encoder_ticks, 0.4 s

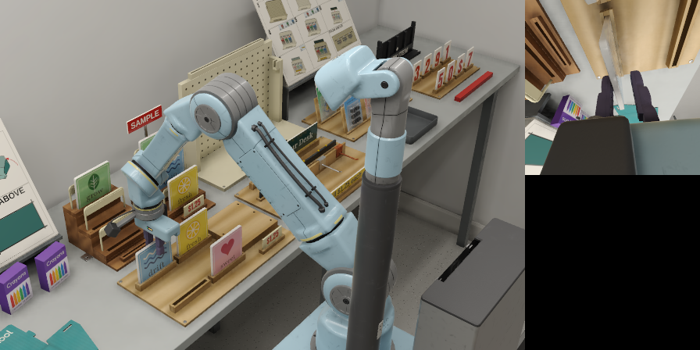R joints -10 40 -6 104 -4 43 79, 570 56 955, 0 1 -100, -100 0 0, 22. Torso joints 583. Base. Camera -451 921 2017, 52 -65 -55, -78 -63 1
1930,2499,1979,3227,2001,2538,2944,22,583,0,0,2048

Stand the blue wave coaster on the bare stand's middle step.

1929,2498,1978,3228,2001,2538,2944,1,583,0,0,2048
